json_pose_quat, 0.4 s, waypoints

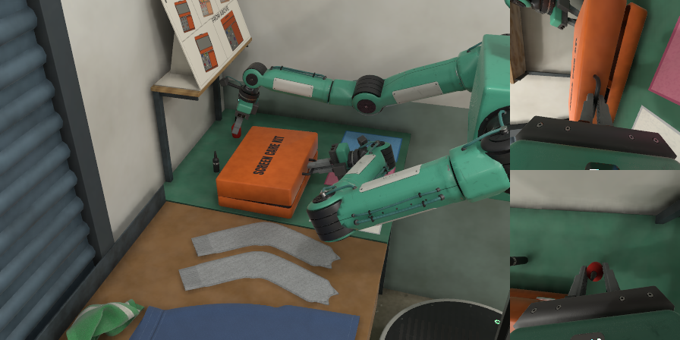R 870 -294 61, 34 8 -94, 24 -97 0, 29. L 551 -94 81, 94 -1 -34, -34 1 -94, 8. Base. Camera 251 1264 999, 28 -78 -55, -95 -32 -3
{"right": {"position": [0.870, -0.294, 0.061], "rotation": [0.020, -0.977, -0.121, -0.175], "gripper": 0.029}, "left": {"position": [0.551, -0.094, 0.081], "rotation": [0.403, -0.576, 0.584, -0.407], "gripper": 0.008}, "base": [0.000, 0.000, 0.000]}

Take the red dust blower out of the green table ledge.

{"right": {"position": [0.841, -0.333, 0.062], "rotation": [0.017, -0.980, -0.098, -0.174], "gripper": 0.025}, "left": {"position": [0.550, -0.094, 0.081], "rotation": [0.404, -0.574, 0.586, -0.404], "gripper": 0.005}}
